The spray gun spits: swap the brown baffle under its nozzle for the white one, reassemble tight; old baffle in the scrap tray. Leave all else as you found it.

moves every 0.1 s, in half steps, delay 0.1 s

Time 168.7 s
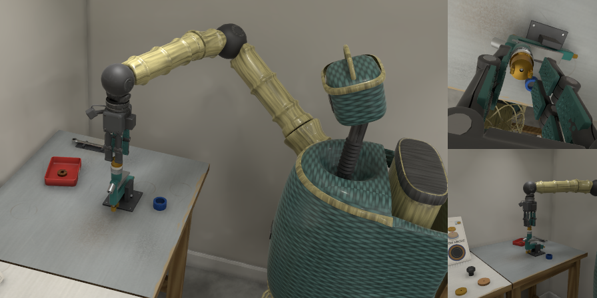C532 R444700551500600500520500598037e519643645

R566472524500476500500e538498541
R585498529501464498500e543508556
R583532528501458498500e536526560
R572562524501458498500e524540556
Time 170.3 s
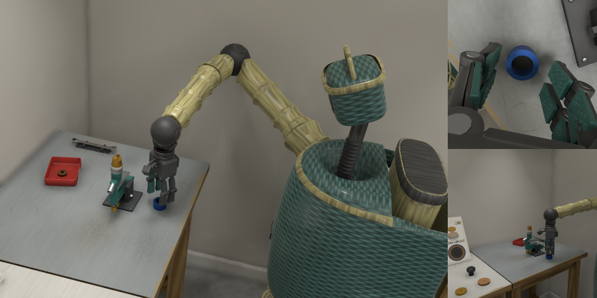C532 R477744562500600500438500578059e526669669

hold
R500500500
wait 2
R499518497
R499534497
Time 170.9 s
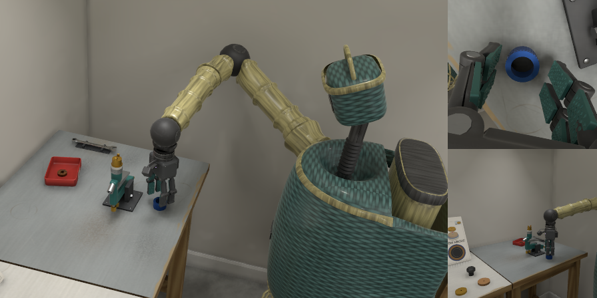C532 R477745562500600500438500579059e526669669

R500534500
R502522501
R503512499
R501508498e497510501
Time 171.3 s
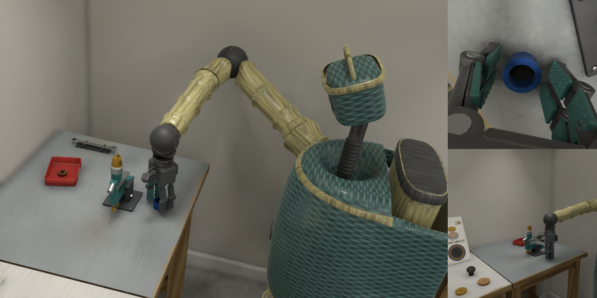C532 R477751562500600500438500579059e525671669

hold
hold
hold
R500500500500500500460
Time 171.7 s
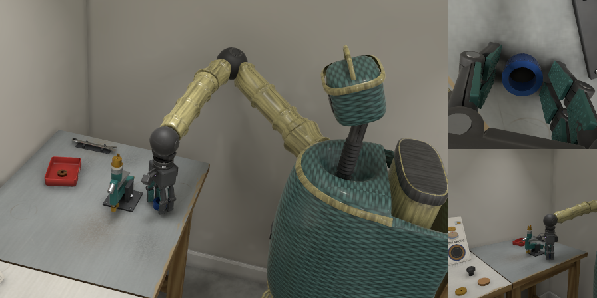C532 R477752562500600500438500579059e524672669

R500500500500500500460
R500500500500500500460
R501500498500500500460
hold
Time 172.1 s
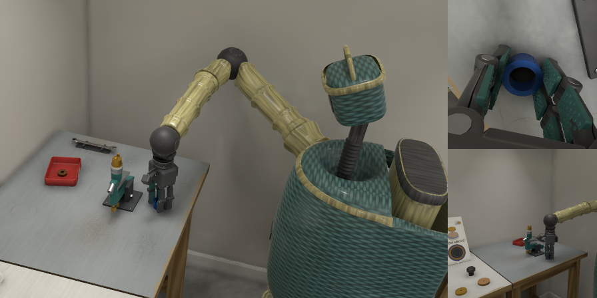C532 R477752562500600500438500579039e525672669

hold
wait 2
R500472500
R498442499
R495416496e514466497
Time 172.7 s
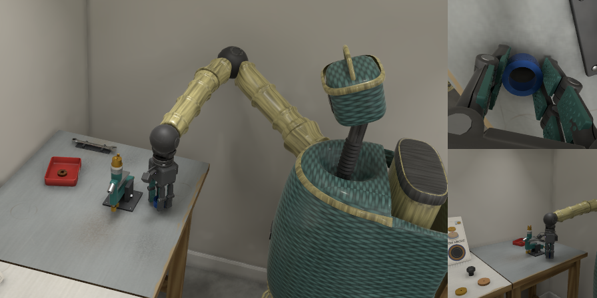C532 R477748562500600500438500579039e525671669

R488406493e509466493
R477400492501498498500e504460484
R470400489501496498500e499456478
R464400487500494500500e497458473
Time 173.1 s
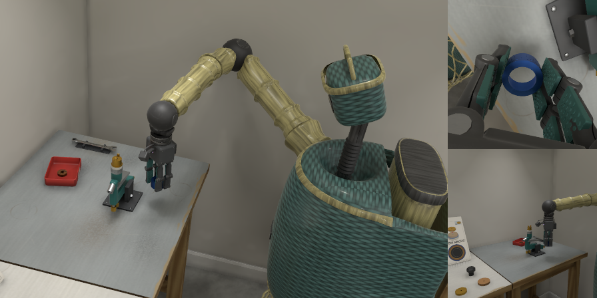C532 R473728561500600500437500578039e527663668

R461400486e494460470
R459404485502496501500e491460467
R456406482502494501500e486462463
R444414478e477470458
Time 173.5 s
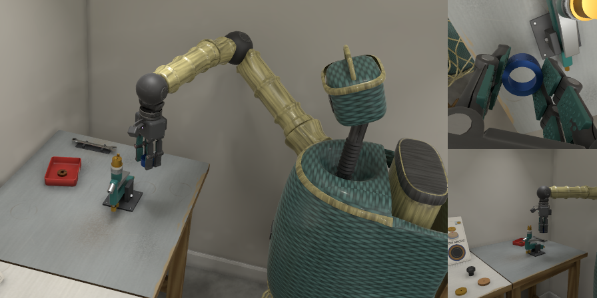C532 R465707558500600500435500576039e526655662

R432428475500496500500
R422462474500496500500
R421496471499496502500
R444528480
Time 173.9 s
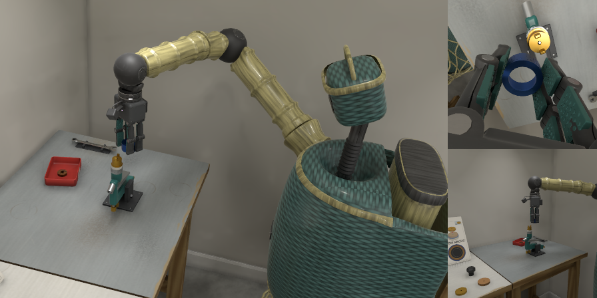C532 R450694553501600500432501573039e520649651

R469546491e478522490
R490542498e487522502
R498528499
R501514498
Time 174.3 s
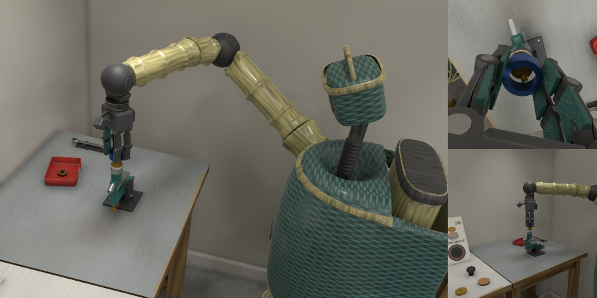C532 R444702552500600500432500573039e514652648

R503508499
hold
hold
hold
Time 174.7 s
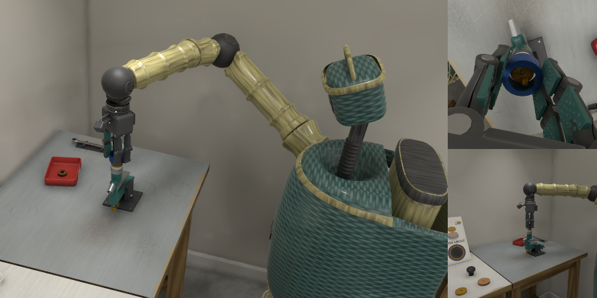C532 R444704551500600500432500573039e514653648

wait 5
R501506498
R501510498
R500510500
R500506500
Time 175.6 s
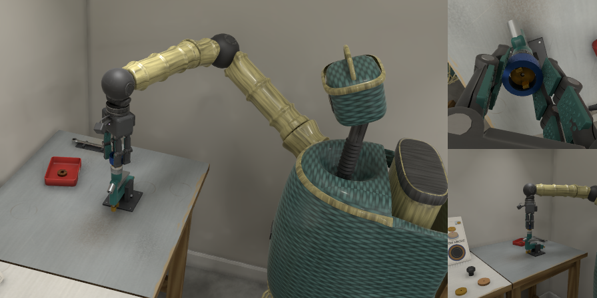C532 R444705551500600500432500573039e514654648

hold
hold
hold
R500508500
R500512500
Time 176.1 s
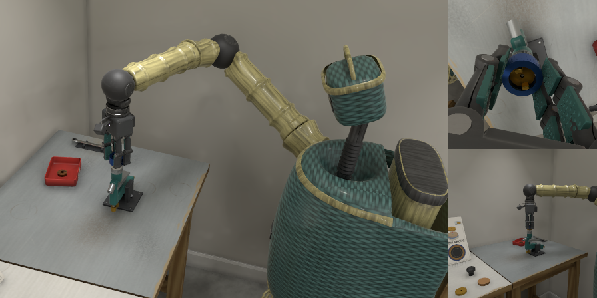C532 R444706551500600500432500573039e514654648

R500512500
R501508498
hold
hold
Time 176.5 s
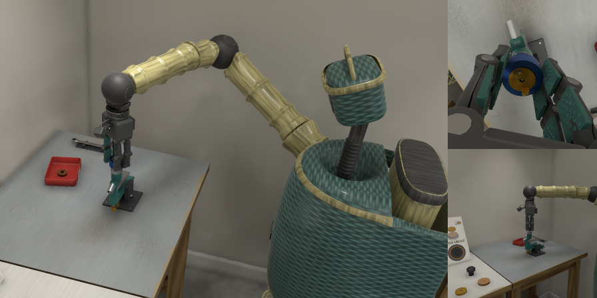C532 R444708551500600500432500573039e514655648

hold
R500504500
R500510500
R500512500
R500508500
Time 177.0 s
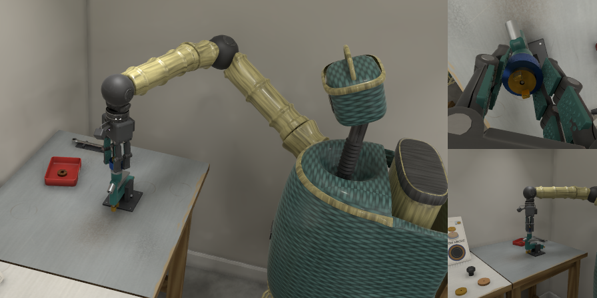C532 R444710551500600500432500573039e514655649

R501504498
R500504500
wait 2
R500504500500544500500e501494496
R500504500500588500500
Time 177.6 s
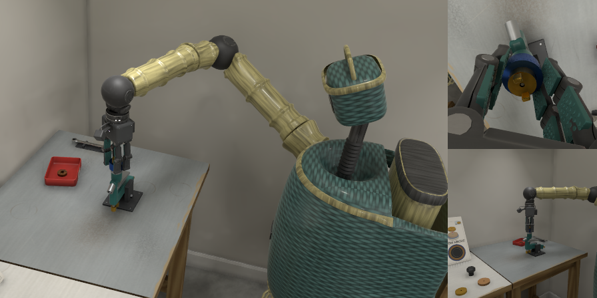C532 R444710551500600500432500573039e513655649

R501504498502606501500e512466490
R501504498502608501500
R500504500502610501500e516462486
R500504500502610501500
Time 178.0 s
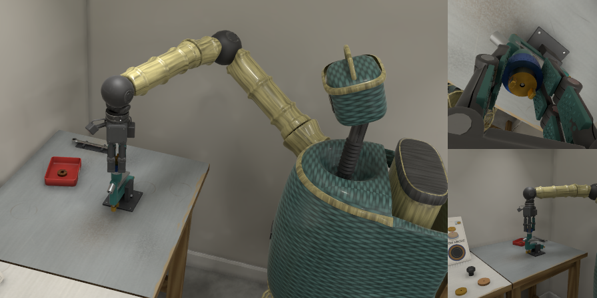C532 R444710551500600500496500600039e516649647

R500504500502608501500e517460483
R500504500502608501500
R500504500502608501500e516458478
R500504500502608501500
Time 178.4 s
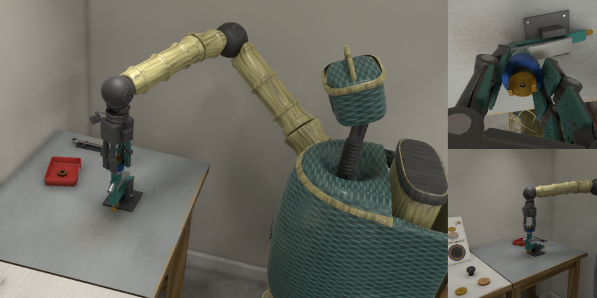C532 R444710551500600499569501572039e520640643

R500504500502608501500e518454473
R500504500502610501500
R500504500502608501500e521454465
R500504500502608501500
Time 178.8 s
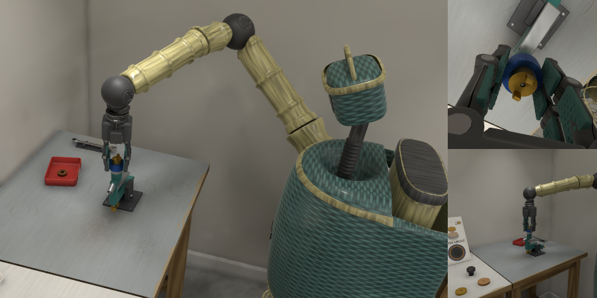C532 R444710551500600499600500500039e524631638

R500504500502608501500e523452459
R500504500502608501500
R500504500502608501500e524450451
R500504500502608501500
